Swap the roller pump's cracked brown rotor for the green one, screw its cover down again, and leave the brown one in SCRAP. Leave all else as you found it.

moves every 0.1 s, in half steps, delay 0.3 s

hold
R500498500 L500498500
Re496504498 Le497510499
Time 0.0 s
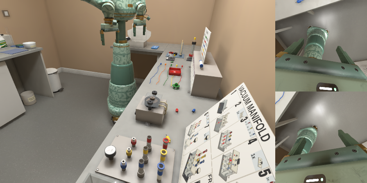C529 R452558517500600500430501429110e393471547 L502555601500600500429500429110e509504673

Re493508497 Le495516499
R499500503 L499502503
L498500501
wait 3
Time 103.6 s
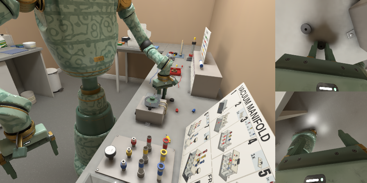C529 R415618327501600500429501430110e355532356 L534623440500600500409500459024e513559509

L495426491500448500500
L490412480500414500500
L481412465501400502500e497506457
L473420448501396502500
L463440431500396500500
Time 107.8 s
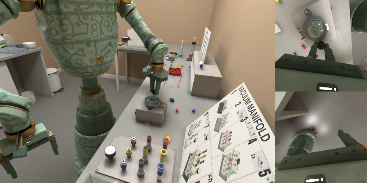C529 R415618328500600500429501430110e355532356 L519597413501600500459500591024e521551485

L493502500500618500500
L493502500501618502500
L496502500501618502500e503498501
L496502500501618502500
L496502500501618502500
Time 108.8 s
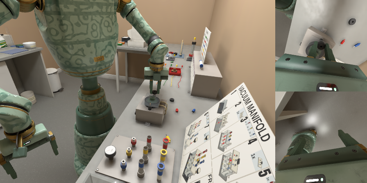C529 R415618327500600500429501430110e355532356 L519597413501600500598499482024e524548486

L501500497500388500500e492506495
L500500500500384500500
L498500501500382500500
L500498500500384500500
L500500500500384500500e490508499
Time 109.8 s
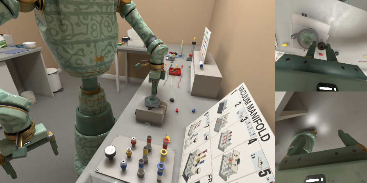C529 R415618327501600500429501430110e355532356 L519597413500600500495500600032e521551485

L498500501500384500500e490508499
L501500502500384500500
L500500500500384500500
L500498500500382500500e489508497
L500498500500382500500
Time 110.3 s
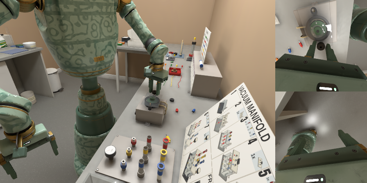C529 R415618327501600500429501430110e355532356 L519597413500600500413500549032e519553485

L498500501500384500500
L498500501500384500500e487508498
L500500500498384501500
L501500502500384500500
L499500503500384500500e485510498
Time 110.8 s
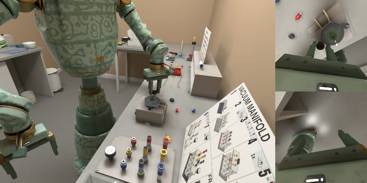C529 R415618327501600500429501430110e355532356 L519597413500600500418501443032e516554484

L498498501500384500500
L500498500500390500500
L500500500500422500500
L500500500499466498488
L500500500499532498500e498500501
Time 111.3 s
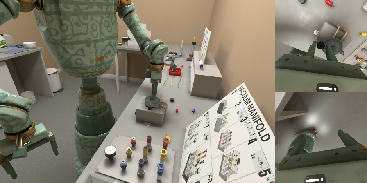C529 R415618327501600500429501430110e355532356 L519597413500600500515500401032e513557484

L500498500500590500500
L499498498500614500500
L501498497500616500494
L501498497500618500500e512494500
L501498497500618500500
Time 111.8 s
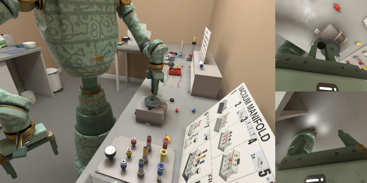C529 R415618328501600500429501430110e355532356 L519597413500600500497500400025e514556484

L500498496500618500500
L500498496500616500500
L499498494500616500500e506494499
L499498494500618500500
L497498495498618501500
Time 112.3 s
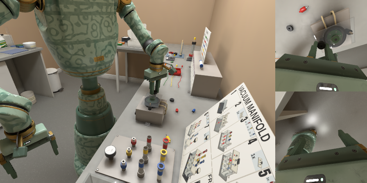C529 R415618328500600500429501430110e355532356 L519597414500600500409501459025e518553485

L496498493498618501500
L496498493498618501500e503496498
L494498494498618501500e502498499
L494498494498616501500e504496500
L493498497499618503500e506496499
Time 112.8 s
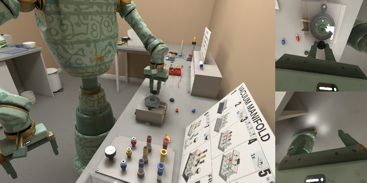C529 R415618328500600500429501430110e355532356 L520597413501600501424500565025e520551485

L493498497499618503500
L495498496498618501500
L496498498498618501500
L496498498500616500500e503496501
L496498498500616500500
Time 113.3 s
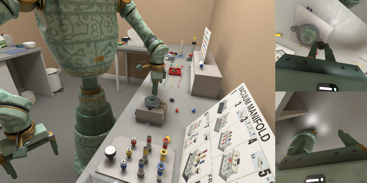C529 R415618328500600500429501430110e355532356 L520597413501600500525499597024e522550485

L496498498501616502500
L496498498501618502500e503498498
L497498499500612500500
L497498499500578500500
L497498499500542500500
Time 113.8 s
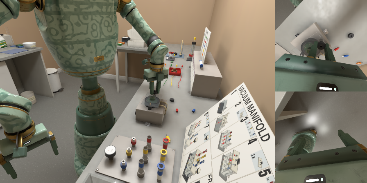C529 R415618328500600500429501430110e355532356 L519597413501600500598499520024e524549485

L497498499500518500500
hold
hold
L497498499498450501510
L497498499498400501508e493506500
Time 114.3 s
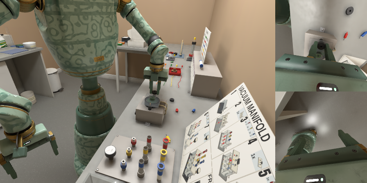C529 R415618327500600500429501430110e355532356 L519597413501600500595500469024e524548485

L497498499500382500500
L500500500500382500500
L501500502500384500500e493506500
L501500502500384500500
L500498500500382500500
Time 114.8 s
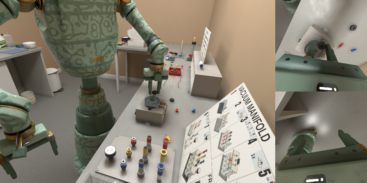C529 R415618327501600500429501430110e355532356 L519597413500600500592500538032e523549485

L497498499500384500500e492508498
L498500501500384500500
L500500500500384500500
L500500500500382500500
L500500500500384500500e489508497
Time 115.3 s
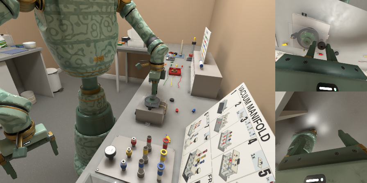C529 R415618328500600500429501430110e355532356 L519597413500600500506500600032e521551485

L501498502500384500500
L499500503500384500500
L498500501500384500500e489508497
L500498500500384500500
L500498500500382500500
